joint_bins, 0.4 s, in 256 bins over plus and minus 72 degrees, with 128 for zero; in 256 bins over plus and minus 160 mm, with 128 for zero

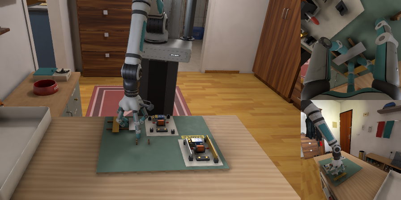R joints 2 44 106 2 28 72, 582 0 24, 1 0 -100, 26 -97 0, 37, tips 0 -27 133, 91 -30 145, 15 21 132, -15 22 132, -98 -31 142. Torso joints 700. Base. Camera 1459 221 618, -88 -14 -46, -18 98 4

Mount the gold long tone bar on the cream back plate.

130 117 130 128 136 126 60 128 128 128 142 124 119 129 128 128 127 128 129 120 125 122 128 128 128 128
